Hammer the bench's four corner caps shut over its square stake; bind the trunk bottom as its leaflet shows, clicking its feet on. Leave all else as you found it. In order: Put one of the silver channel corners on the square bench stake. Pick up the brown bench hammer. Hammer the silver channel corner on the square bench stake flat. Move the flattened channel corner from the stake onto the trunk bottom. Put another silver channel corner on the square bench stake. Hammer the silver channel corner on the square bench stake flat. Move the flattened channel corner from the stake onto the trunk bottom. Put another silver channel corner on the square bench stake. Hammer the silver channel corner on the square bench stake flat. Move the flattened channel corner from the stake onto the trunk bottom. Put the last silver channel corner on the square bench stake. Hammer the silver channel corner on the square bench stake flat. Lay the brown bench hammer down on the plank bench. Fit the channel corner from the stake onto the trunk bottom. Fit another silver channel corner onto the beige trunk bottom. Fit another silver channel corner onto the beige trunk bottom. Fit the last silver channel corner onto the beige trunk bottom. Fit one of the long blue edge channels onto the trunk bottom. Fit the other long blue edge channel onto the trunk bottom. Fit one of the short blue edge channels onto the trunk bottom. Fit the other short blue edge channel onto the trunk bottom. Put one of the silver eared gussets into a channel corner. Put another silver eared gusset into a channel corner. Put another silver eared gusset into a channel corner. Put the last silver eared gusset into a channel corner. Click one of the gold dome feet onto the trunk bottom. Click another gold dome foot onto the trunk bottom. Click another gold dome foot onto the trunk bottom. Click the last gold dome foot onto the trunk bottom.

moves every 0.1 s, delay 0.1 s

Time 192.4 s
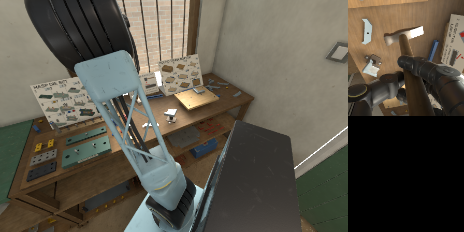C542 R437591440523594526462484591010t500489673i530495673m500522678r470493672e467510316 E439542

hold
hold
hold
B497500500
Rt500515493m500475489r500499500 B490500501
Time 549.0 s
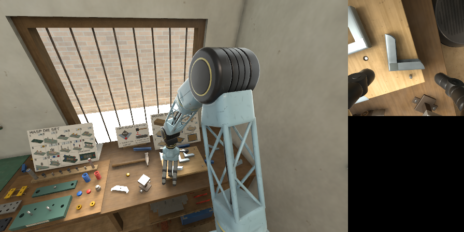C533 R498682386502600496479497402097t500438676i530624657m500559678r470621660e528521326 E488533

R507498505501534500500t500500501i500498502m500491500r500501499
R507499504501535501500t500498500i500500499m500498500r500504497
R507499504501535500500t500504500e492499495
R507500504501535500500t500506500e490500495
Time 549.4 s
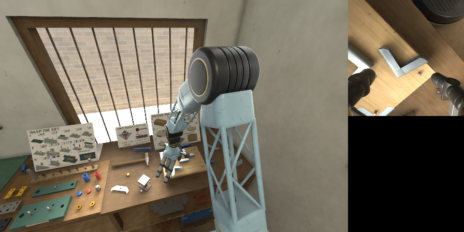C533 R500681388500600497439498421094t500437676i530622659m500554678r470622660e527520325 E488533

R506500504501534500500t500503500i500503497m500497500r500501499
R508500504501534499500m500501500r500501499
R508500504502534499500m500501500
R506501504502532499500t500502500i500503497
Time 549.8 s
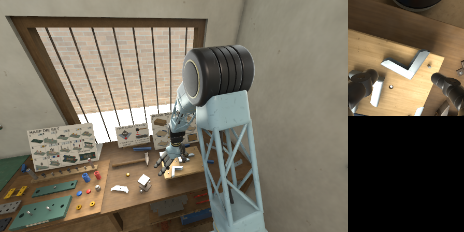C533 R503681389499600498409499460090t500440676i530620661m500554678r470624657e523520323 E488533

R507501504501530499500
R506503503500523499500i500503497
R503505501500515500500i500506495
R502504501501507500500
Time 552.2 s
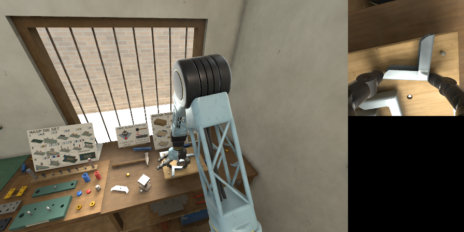C533 R505692394500600500400500501073t500450676i530624658m500546678r470624658e517526332 E488533

Rt500508499i500492506r500493506
Rt500510500i500492506m500488499r500492506
R500496500i500492506r500492506
R500490500i500492505r500492506
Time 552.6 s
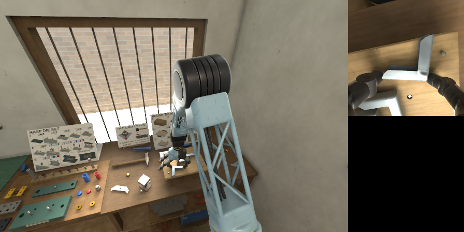C533 R505692394500600500400500501071t500451676i530614665m500545678r470614665e517526332 E488533

R500486500t500508499i500492505m500486498r500492505
R500484499500499500500i500492505r500492505e499493488
R496486497500493500500i500492505r500492505e500493488
R490488493500485500500i500492505r500492505
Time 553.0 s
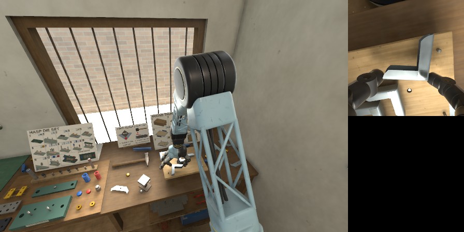C533 R505687394500600500400500500071t500451676i530605671m500545678r470606671e518524328 E488533

R485492489500476500500i500491504
R481495488500470500500
R480498487500466500500
R480499487499464500500
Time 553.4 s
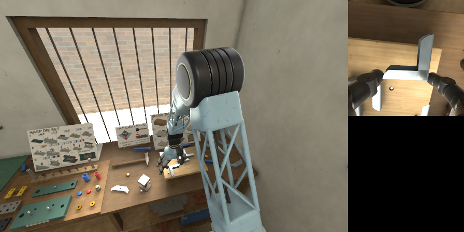C533 R499684389500600501407500464071t500451676i530595675m500545678r470599675e519521324 E488533

R482499487499464500500
R483500487500464500500
R483501488500464501500
R482501488499465501500e502500500
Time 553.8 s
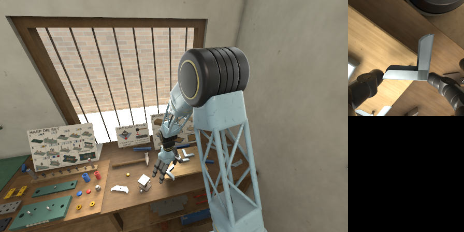C533 R491684384500600500437500422071t500451676i530595676m500545678r470599675e521521324 E488533

R482502489499465501500
R481504488500465500500
R482507488500465500500
R483511488500466501500
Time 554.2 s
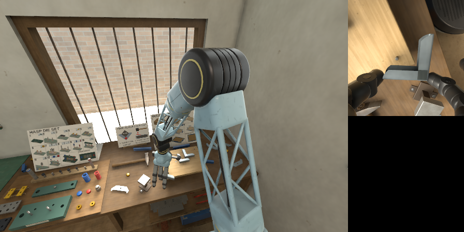C533 R483685378500600500490500401071t500451676i530595676m500545678r470599675e522521325 E488533

R486516490500470501500
R491520493500477500500
R495523496500487500500
R498523498
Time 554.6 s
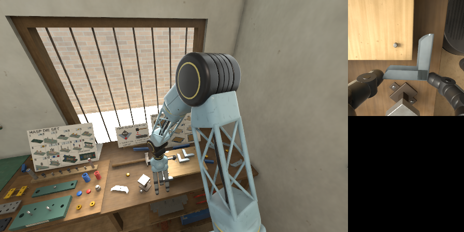C533 R479692375500600500523500403071t500451676i530595676m500545678r470599675e521524330 E488533

R500515499
R501506500
hold
hold
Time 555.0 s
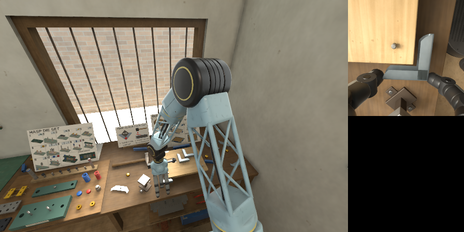C533 R478697375500600500524500403071t500451676i530595676m500545678r470599675e518527334 E488533

hold
R500500500500499500500
R501499501
R503499504500500498500
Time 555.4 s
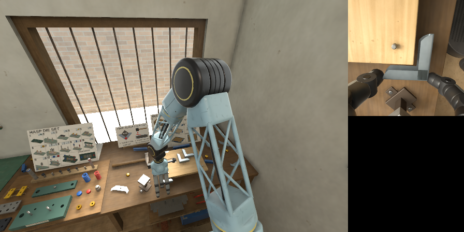C533 R479697375500600500525500403071t500451676i530595676m500545678r470599675e518527334 E488533

R504499506
R503500508
R502500508
R501500508
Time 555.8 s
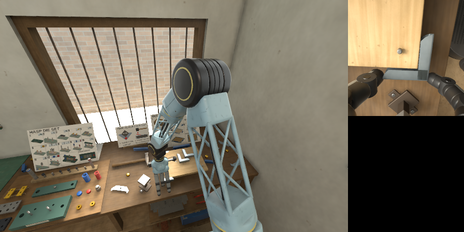C533 R480697378501600500525500403071t500451676i530595676m500545678r470599675e518528335 E488533

R500500508
R501500508
R501499506
R501499503
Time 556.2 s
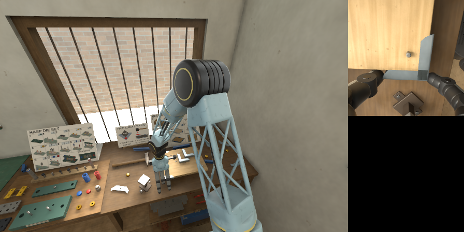C533 R480697381502600500524499403071t500451676i530595676m500545678r470599675e519529337 E488533

Rt500504500m500492499
Rt500501500m500499500
Rt500499500m500501500
R500500500
Rt500499500m500501500
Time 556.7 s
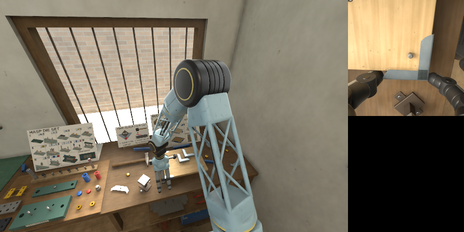C533 R480697381502600500524500403074t500450676i530595676m500547678r470599675e519529337 E488533

Rt500499500
Rt500495500i500502499m500505500r500502499
Rt500492500i500514493m500509500r500513492
Rt500492500i500517491r500515491
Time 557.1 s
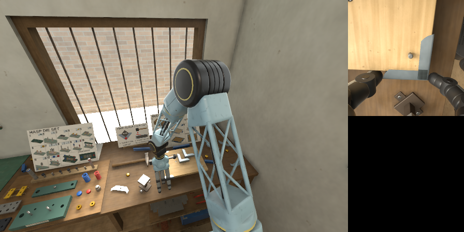C533 R480697381502600500524500403079t500447676i530596675m500550678r470600675e519529337 E488533

Rt500495500i500520488r500514490
Rt500498500i500516489r500511491
Ri500512491r500505495
Rr500507494
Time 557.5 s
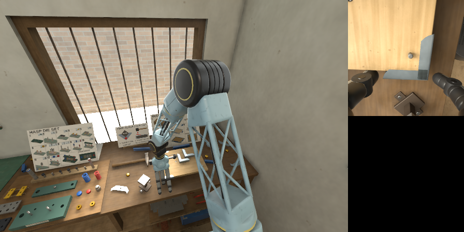C533 R480697381502600500524500403092t500441676i530620661m500556678r470614666e519529337 E488533

Ri500503497
hold
Ri500501499
Rr500505496
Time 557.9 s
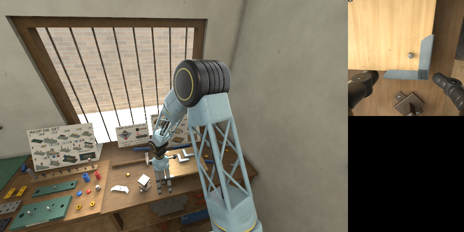C533 R480697381502600500524500403092t500442676i530624657m500556678r470615665e519529337 E488533

R497500500
R490500498500500501500r500506495e493500499
R486501501t500501500m500498500r500508493
R488501510500500501500t500504500i500497502m500493500r500505495
R493500517t500501500i500500499m500499500r500506495
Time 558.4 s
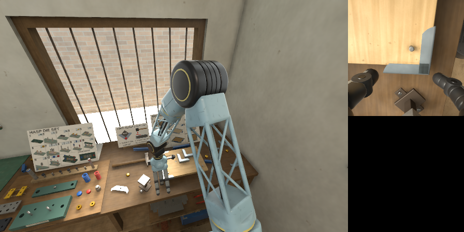C533 R476698382501600500524500403090t500442676i530624657m500555678r470620661e516530338 E488533

R498500518i500501499
R502500514t500499500m500503500
R506500510
R509500505
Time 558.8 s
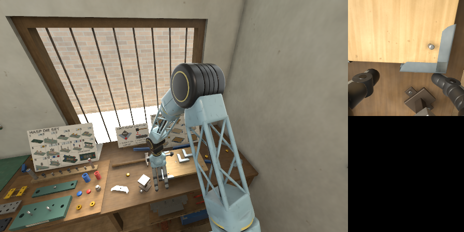C533 R475698388500600500524500403088t500443676i530625657m500554678r470623659e517532341 E488533

R508500502
R505500501
hold
R500498500
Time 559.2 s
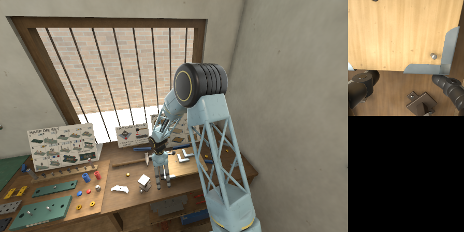C533 R478698389500600500524500403089t500443676i530625657m500555678r470623658e519532341 E488533

R496494499
R494489498
R494486498
R496484499
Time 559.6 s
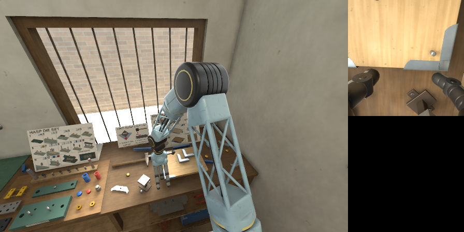C533 R477695389500600500524500403089t500443676i530625657m500555678r470623658e519530340 E488533

R498484500
R499487500
hold
R500499500
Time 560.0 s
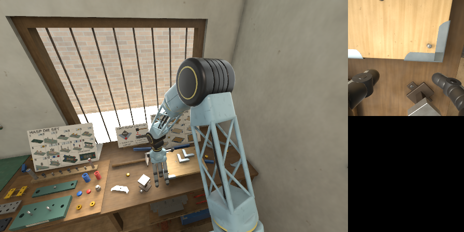C533 R476689389500600500524500403089t500443676i530625657m500555678r470623658e521527336 E488533

R500500500
hold
R500494500
R500484500
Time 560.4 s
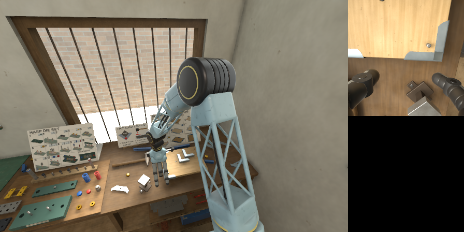C533 R476689388500600500524500403089t500443676i530625657m500555678r470623658e521527335 E488533

R506476501500504500500
R515476504500513500500
R525482508500523500500
R530489510500529500500e506493487
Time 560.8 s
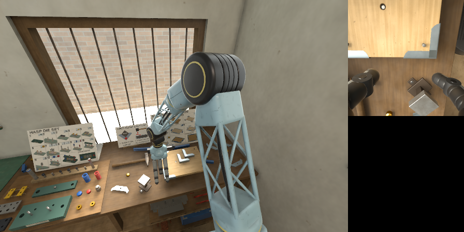C533 R479680390500600500513500401089t500443676i530625657m500555678r470623658e526523329 E488533

R532494509500532500500e503495490
R531497508500533500500
R530498509500534500500
R529499509500534500500
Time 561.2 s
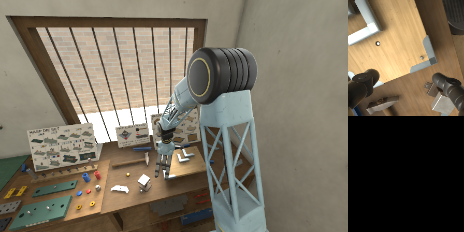C533 R491677393500600500473500404089t500443676i530625657m500555678r470623658e527521326 E488533

R529499509500533499500
R529500508500533499500
R530500509500533499500
R531501509500532499500
